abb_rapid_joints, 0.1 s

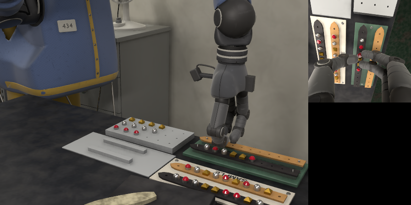R joints 117 21 -127 81 -68 29 45, 899 -159 50, -1 0 -100, -23 97 0, 3, tips 0 -15 159, 15 13 160, -15 9 159. Torso joints 444. Base. Camera 1312 -801 396, -66 68 -32, 72 70 0
MoveAbsJ [117.2,20.9,-126.7,81.4,-68.0,29.0,44.5], vmax, fine, tool0;
g_MoveTo 3.3;
Set_thumb [0.0,-14.7,158.9];
Set_index [15.2,13.4,160.3];
Set_middle [-15.2,8.9,159.4];
Set_torso [444.4];
Set_base [0.0,0.0,0.0];

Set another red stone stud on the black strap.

MoveAbsJ [115.3,16.6,-128.0,72.3,-68.1,31.6,43.0], vmax, fine, tool0;
g_MoveTo 0.1;
Set_thumb [0.0,-12.9,158.1];
Set_index [15.2,10.6,159.1];
Set_middle [-15.2,8.8,159.5];
